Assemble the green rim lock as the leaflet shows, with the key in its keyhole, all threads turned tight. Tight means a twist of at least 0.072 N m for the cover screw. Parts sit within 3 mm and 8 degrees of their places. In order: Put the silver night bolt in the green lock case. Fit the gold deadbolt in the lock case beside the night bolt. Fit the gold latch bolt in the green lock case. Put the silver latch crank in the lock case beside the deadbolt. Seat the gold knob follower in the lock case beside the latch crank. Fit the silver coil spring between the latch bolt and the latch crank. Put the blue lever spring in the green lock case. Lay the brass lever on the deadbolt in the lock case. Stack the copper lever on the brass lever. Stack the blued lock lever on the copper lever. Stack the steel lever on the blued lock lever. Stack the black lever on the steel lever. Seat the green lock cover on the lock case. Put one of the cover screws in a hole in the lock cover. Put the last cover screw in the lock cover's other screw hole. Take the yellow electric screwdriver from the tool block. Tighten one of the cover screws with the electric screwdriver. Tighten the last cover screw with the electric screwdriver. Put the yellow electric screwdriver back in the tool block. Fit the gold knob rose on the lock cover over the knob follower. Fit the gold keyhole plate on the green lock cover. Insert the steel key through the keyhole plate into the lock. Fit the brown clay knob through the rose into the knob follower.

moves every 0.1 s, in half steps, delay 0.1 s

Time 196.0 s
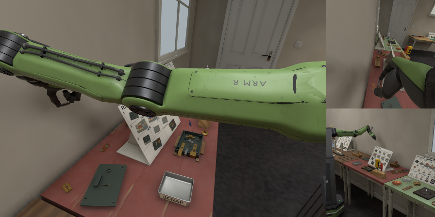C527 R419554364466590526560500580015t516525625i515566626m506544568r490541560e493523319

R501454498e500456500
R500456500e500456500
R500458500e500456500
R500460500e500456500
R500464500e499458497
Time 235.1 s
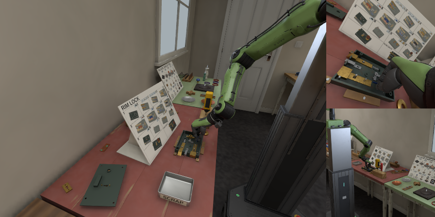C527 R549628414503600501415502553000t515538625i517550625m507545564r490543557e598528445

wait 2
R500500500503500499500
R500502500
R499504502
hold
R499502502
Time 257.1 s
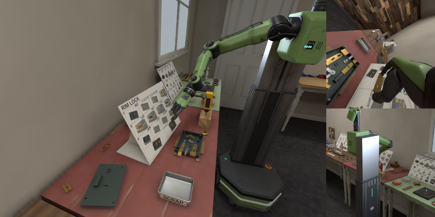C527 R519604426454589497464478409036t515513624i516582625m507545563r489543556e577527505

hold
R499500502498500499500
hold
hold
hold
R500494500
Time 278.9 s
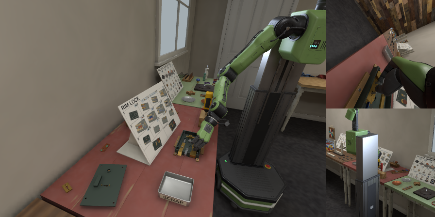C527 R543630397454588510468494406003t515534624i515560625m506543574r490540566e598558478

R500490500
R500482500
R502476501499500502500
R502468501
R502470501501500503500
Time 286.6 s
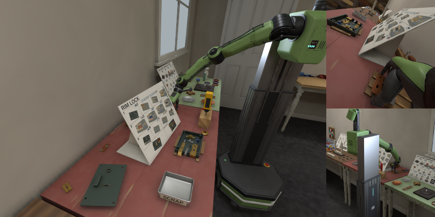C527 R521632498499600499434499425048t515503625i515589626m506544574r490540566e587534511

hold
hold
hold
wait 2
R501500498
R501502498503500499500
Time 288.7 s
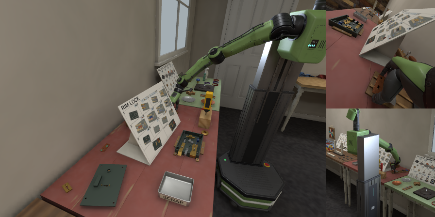C527 R522632497499600499434498425038t515509625i515581626m506544574r490540566e587534511

Rt501509499i501492499m500500497r500500497
R498498499t500509499
R498494499499500497500t500509499i501491499m500500497r500500497
R498486499500500496500m500500497r500500497
R500480500500498493500m500500497
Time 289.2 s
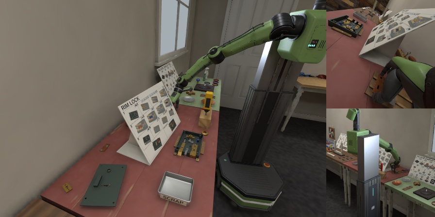C527 R521631497500600499434499425036t515511624i516580625m506544570r490540562e587533512

R500476500501498491500i500491499m500500497r500500497
R499474502501500489500
R498478499501500491500m500500497r500501497
hold
Rt500509500m500500497r500501498
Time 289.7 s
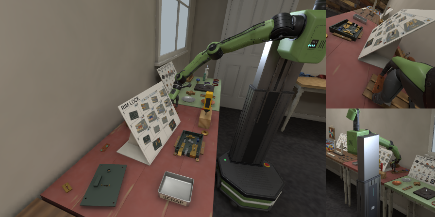C527 R521625497506600499434504425036t515511624i515580625m507544565r490541558e584527513

hold
hold
R503500499m500501499r500501499
R506500497499498497500
R509502496500498496500
R515502495500496496500
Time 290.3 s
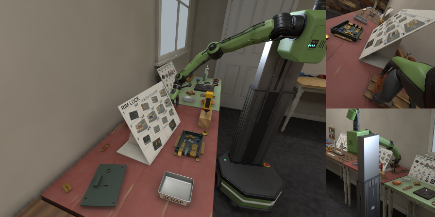C527 R523626497508600499435505424037t515511624i515580625m506545563r490542556e584527513

R524502491500492493500
R536498481499490490500
R554494466501484482500
R569488447501476478500
R561478429503474479500
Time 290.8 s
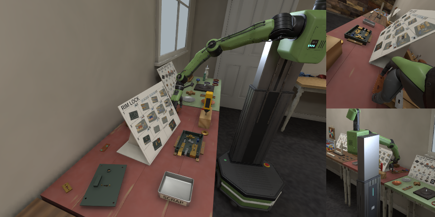C527 R534625490520598501446512417037t515511624i515580625m506545563r490542556e581520514

R541468420503474483500
R516468431503480490500
R499476449503488495500
R494486474
hold
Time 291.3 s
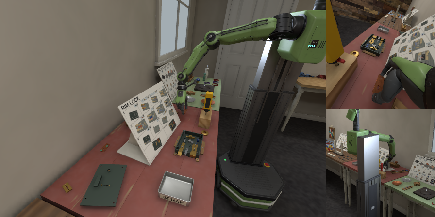C527 R539619476527596508459519410037t515511624i515580625m506545563r490542556e574511506

hold
R500498500
hold
B502500505
B508500518
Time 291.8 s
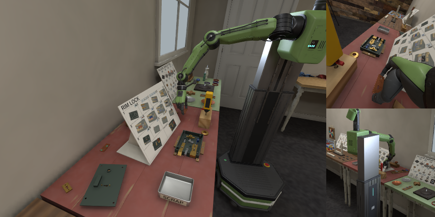C527 R539619474527596507460518410037t515511624i515580625m506545563r490542556e574511506

B516501538
R501498494500498500500 B523501554
R501498489 B527502562
B527501560
B522501549
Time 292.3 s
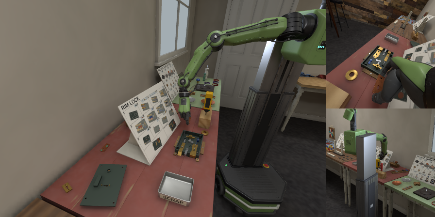C527 R542619436526596512477518404037t515511624i515580625m506545563r490542556e572511473

B513500531
hold
R498500508
hold
hold
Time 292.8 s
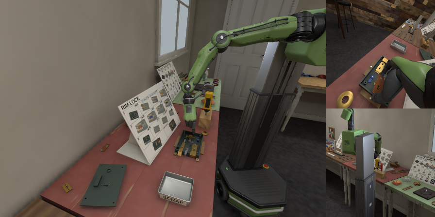C527 R545619426525596513482518403037t515511624i515580625m506545563r490542556e573511463

hold
R501500498
hold
hold
hold
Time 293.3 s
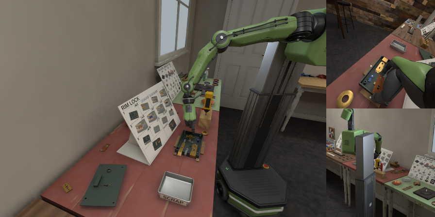C527 R545619426525596513482518403037t515511624i515580625m506545563r490542556e573511463

hold
R497500482500504504500
R494502462499508509500
R495506440497512514500
R496508431494514519500
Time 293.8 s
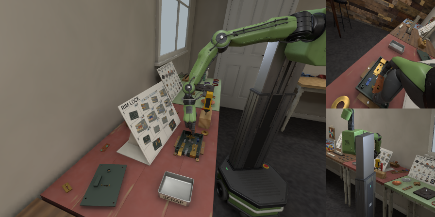C527 R544620417519598510475515404037t515511624i515580625m506545563r490542556e572511461

R498508439494512519500
R499506458496508516500
R501506478
R501504491498500503500
hold
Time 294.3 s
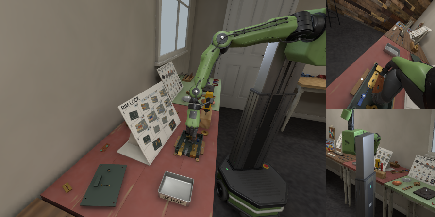C527 R543621409510599507469510405037t515511624i515580625m506545563r490542556e572513460

hold
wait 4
R501498503
hold
hold
hold
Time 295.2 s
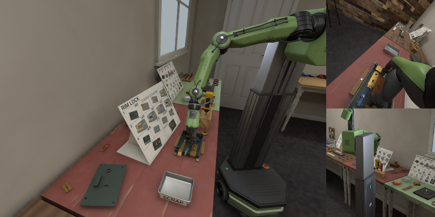C527 R543621409510599506469509405037t515511624i515580625m506545563r490542556e573513461

R502502488500502504500
R505506475497504510500
R510512467494504515500
R510520467490504517500
R506526478490504513500
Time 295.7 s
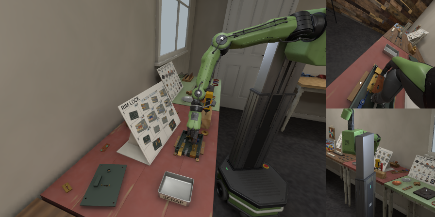C527 R544624403501600502466502406037t515511624i515580625m506545563r490542556e574517462

R503528490491502508500
R501522498
R503514499496500502500
R501506498
hold
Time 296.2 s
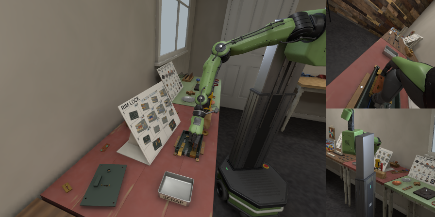C527 R545628402497600497465496406037t515511624i515580625m506545563r490542556e578525466

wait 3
R500500500
hold
R500502500
R498504499497498501500
R497506498
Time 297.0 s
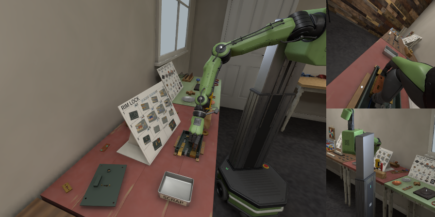C527 R545629402496600496466495406037t515511624i515580625m506545563r490542556e578526466

R498504499t499509499r500501500
R500504500498500499500
R498504499
R498502499499500502500
hold
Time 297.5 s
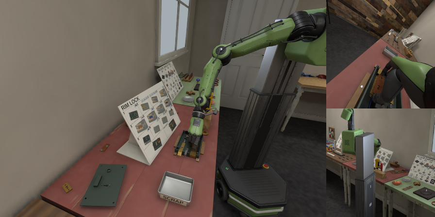C527 R544630402496600495466494406037t514511624i515580625m506545563r490543556e579528466

R500502500
R500502500
hold
hold
R503498499
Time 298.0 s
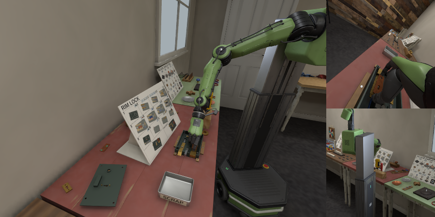C527 R544630402496600495466494406037t514511624i515580625m506545563r490543556e579528466

hold
Rt501509500
R500500500
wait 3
Rt501505500i501496500
Rt499500500i500499500
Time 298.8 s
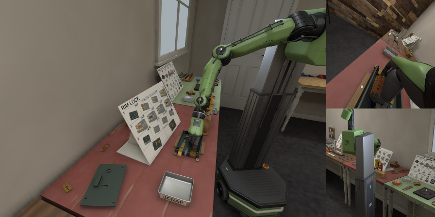C527 R544630401496600495466494406037t514510624i515580625m506545563r490543556e579528466

Rt500498500i500502500
Rt500497500i500503500
Rt500496500i500504500
Rt500498500i500504500m500500501
Rm500499505r500498504
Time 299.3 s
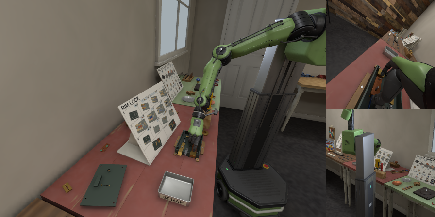C527 R544630401496600495466494406044t514506624i515585625m506545564r490543556e579528466

Rt501501500m500500506r500497506
R500498500i500501500m500500506r500498506
R500494500501500498500m500500505r500499505
R500486500504500498500
R499476497506500497500
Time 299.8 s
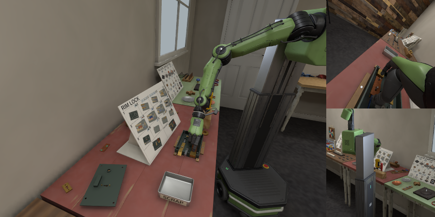C527 R544629402497600496466495406043t515507624i515586625m506544572r490540564e578526466

R499470497507500495500m500500502r500500501
R501468498508500493500r500500501
R500476500507500495500r500500501
R500488500505500499500r500500501
R500496500503500499500
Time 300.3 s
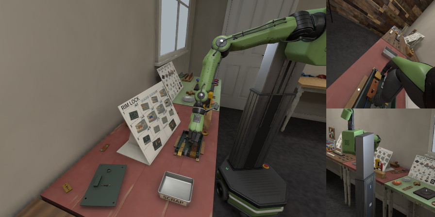C527 R544623401500600502466502406043t515507624i515586625m506544574r490540565e574517462

hold
hold
Rm500500501
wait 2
R498498499t500496500i500503500
R496496500
R490494501499498497500t500497500
R485492503i500501500
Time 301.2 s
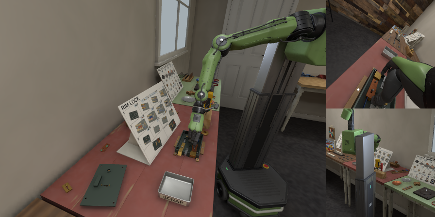C527 R543622401500600502466502406047t515504624i515589625m506544575r490540566e574516461

R473484503499496497500
R460474505502494497500
R437456510502492497500
R419440513500492496500
R412426517501492498500
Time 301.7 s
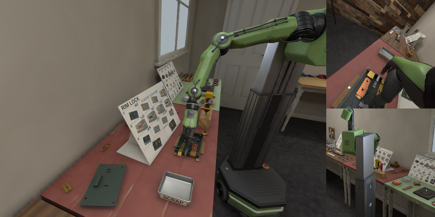C527 R532615403503600503471503404048t515504625i515590625m506544575r490540566e572512456

R416420519502492501500
R418416518502494504500
R422412520501496505500
R426410520500496507500
R430408522501496510500
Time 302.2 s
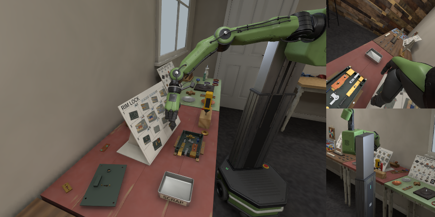C527 R511594407502600504476504403048t515504625i515590625m506544575r490540566e570506450

R433408524502498513500
R438406527501498514500
R442408529500500516500
R448412530500500516500
R461428528500500516500
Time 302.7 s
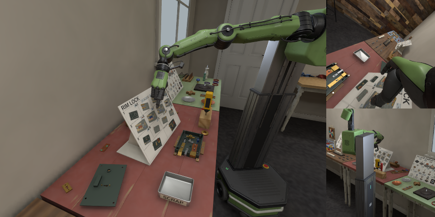C527 R494570414490599504477502403048t515504625i515590625m506544575r490540566e570504446

R474448522500500512500
R487474511
R494490503
hold
R500500500
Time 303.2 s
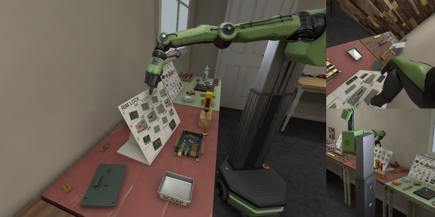C527 R489561417483598504477500403048t515504625i515590625m506544575r490540566e570503445

R500500500500500500500
hold
R500500500
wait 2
B500500496
B498500486
B497500470
R500500504 B495500453
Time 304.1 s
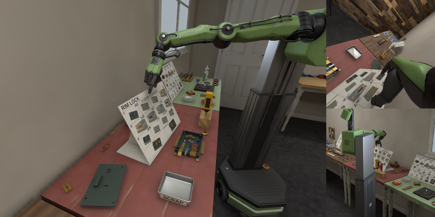C527 R486561428483598505472500404048t515504625i515590625m506544575r490540566e569503450

R499500509 B494500439
B492500430
R501500505 B492501425
B492501423
R502498501 B492501425
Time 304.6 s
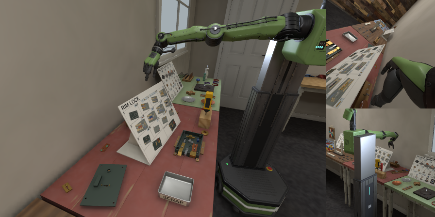C527 R482561486485598509449500414048t515504625i515590625m506544575r490540566e568504484

B492500431
B493500441
B494500453
R500500496 B496500468
R499500495 B498500485
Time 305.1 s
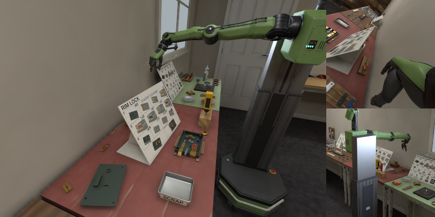C527 R488561525487598511435500424048t515504625i515590625m506544575r490540566e573504512

R498500492
hold
hold
hold
hold
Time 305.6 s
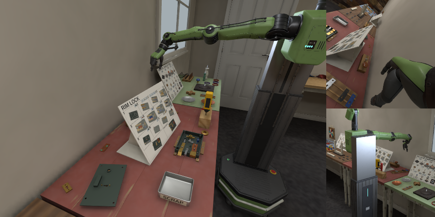C527 R488561524487598511435500424048t515504625i515590625m506544575r490540566e573503512

hold
hold
R501502498
R500508500e500510500
R502520501e500522500
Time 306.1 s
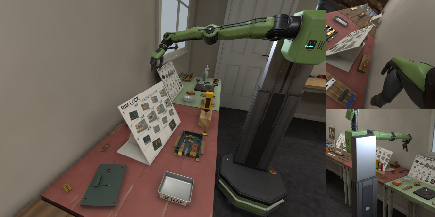C527 R488562524487598511436500424048t515504625i515590625m506544575r490540566e573504512

R500532500e500534500
R500544500e500542500
R500554500e502548501
R500558500e501550503
R500550500e500548500
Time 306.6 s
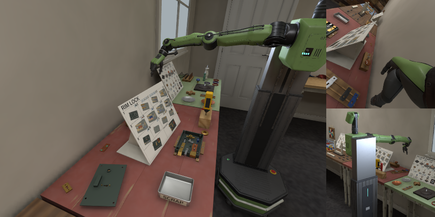C527 R488574524487598512435500424048t515504625i515590625m506544575r490540566e573515512

R500548500e500548500
R500546500e500546500
R500546500e500546500
R500548500e500546500
R500548500e500546500
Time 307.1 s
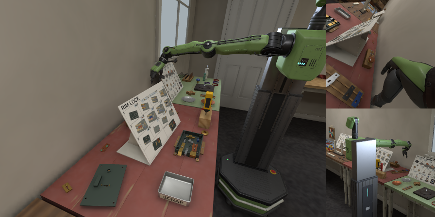C527 R488588524487598512435500424048t515504625i515590625m506544575r490540566e573527512

R500546500e500546500
R500546500e500546500
R500546500e500546500
R500546500e500546500
R500546500e500546500
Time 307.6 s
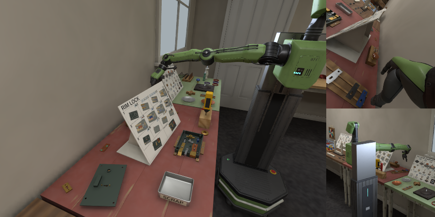C527 R488598524487598512435500424048t515504625i515590625m506544575r490540566e573539512

R500546500e500546500
R500542500e500546500
R500532500e499544497
R500522500e499530497
hold
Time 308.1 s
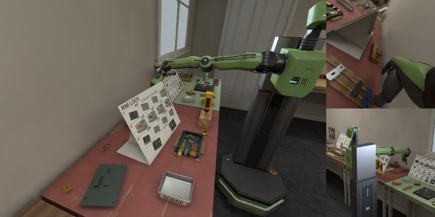C527 R488608524487598511436500424048t515504625i515590625m506544575r490540566e573550512

hold
hold
hold
hold
R498516503504500505500
R492534509508500509500e505508507
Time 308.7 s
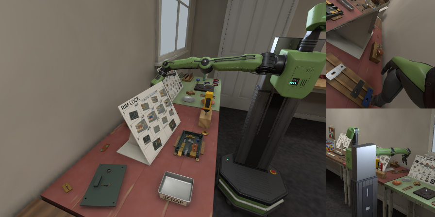C527 R488608524487598512436500424048t515504625i515590625m506544575r490540566e573550512

R490558517513500514500
R489576524517500519500
R489578524517500523500
R497576521513502521500
R500556512509502517500
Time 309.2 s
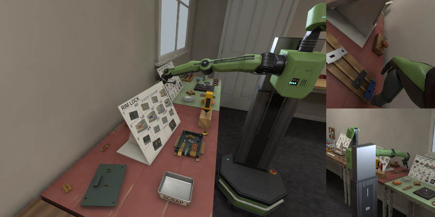C527 R485626530471593524435499424048t515504625i515590625m506544575r490540566e576556517

R500536504506502510500
R498520499504500505500
R501512498503500502500
hold
R500500500
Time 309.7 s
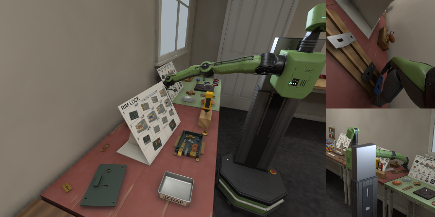C527 R484632531466590528435499424048t515504625i515590625m506544575r490540566e577559518

hold
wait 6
Rt500504500i500494500
hold
Rt500504500i500495500
Rt500504500i500495500
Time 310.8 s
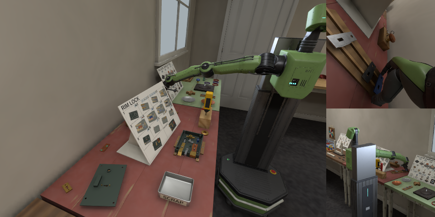C527 R484632531466590528435499424042t515507625i515584625m506544575r490540566e577559518

Rt500504500i500495500
Ri500495500
Rt501500500i500499500
Rt501504500i501495500m500500498r500500499
Rt501509500i501492500m500500497r500500497
Rt500509500m500500497
R503498499t500510499i501491499m500500497r500500497
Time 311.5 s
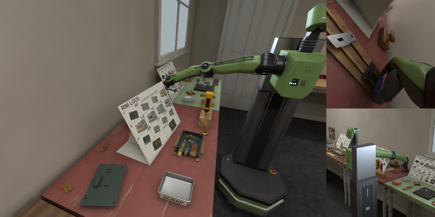C527 R484632531466590528435499424037t515510625i515580626m506544572r490540563e577559518

R503494499498500499500m500500497r500500497
R500488500499500497500t500509499m500500497
R499480502499500495500i500491499m500500497r500500497
R497474501499500495500
R500472500497500494500m500500497r500501497
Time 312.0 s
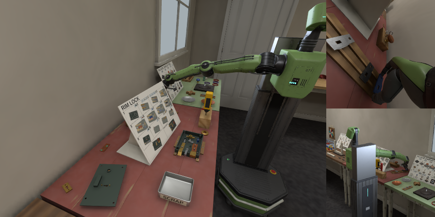C527 R484629531469591527435500424037t515510624i515580625m506544567r490540559e577556517

R501478498
R500488500499500497500m500500497r500501498
hold
R500500500
Rm500501499r500502499
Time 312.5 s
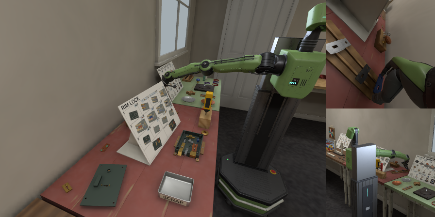C527 R484626531471592526435500424037t515510624i515580625m507544564r490541556e576555517

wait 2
R499496497
R499494495498498499500
R498490492
R497486489496498500500
R494476483494498499500
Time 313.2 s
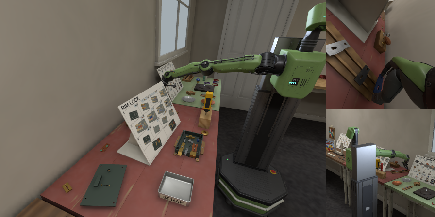C527 R484624529471593524436500424037t515510624i515580625m506545563r490543556e575555516

R490464473492496498500
R485442454489492496500
R482424439484490496500
R483414428483488493500
R489412427483488493500
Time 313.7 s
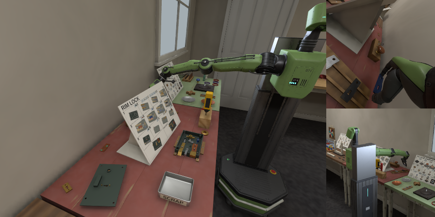C527 R480609516473596512441493420037t515510624i515580625m506545563r490543556e572550510

R493412424483488493500
R497414425484488491500
R501416422486486492500
R504416421488486493500
R507418419489486491500
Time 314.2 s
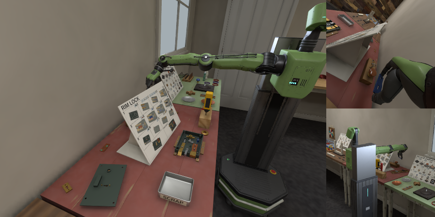C527 R480590498479598498449487415037t515510624i515580625m506545563r490543556e568541501

R510420418489488491500
R512424415489486491500
R514430411491486492500
R514436407493486492500
R514444400495486493500
